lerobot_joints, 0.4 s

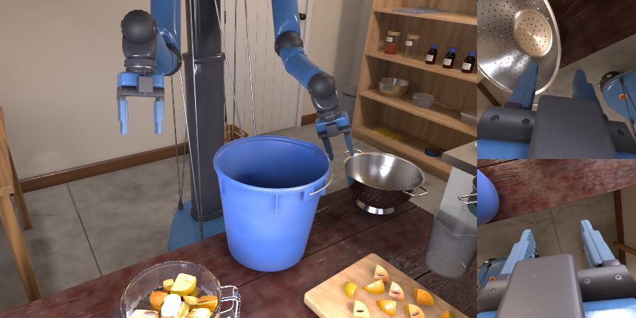R joints 30 19 103 0 -100 -28, 532 -481 343, 32 -19 -93, -6 -98 18, 68. L joints -20 22 65 -20 -78 -23, 597 110 163, 27 27 -93, -66 -65 -38, 52. Torso joints 820. Camera 1322 -704 684, -76 46 -46, 51 86 1
{"right_j1.pos": 30.4, "right_j2.pos": 19.0, "right_j3.pos": 103.2, "right_j4.pos": 0.1, "right_j5.pos": -100.4, "right_j6.pos": -28.4, "right_grip.pos": 72, "left_j1.pos": -19.8, "left_j2.pos": 22.1, "left_j3.pos": 65.3, "left_j4.pos": -20.4, "left_j5.pos": -78.1, "left_j6.pos": -23.1, "left_grip.pos": 55, "t1.pos": 819.8}

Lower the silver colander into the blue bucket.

{"right_j1.pos": 30.4, "right_j2.pos": 19.0, "right_j3.pos": 103.2, "right_j4.pos": 0.1, "right_j5.pos": -100.4, "right_j6.pos": -28.4, "right_grip.pos": 72, "left_j1.pos": -17.8, "left_j2.pos": 26.5, "left_j3.pos": 49.6, "left_j4.pos": -21.4, "left_j5.pos": -66.9, "left_j6.pos": -20.8, "left_grip.pos": 55, "t1.pos": 819.8}
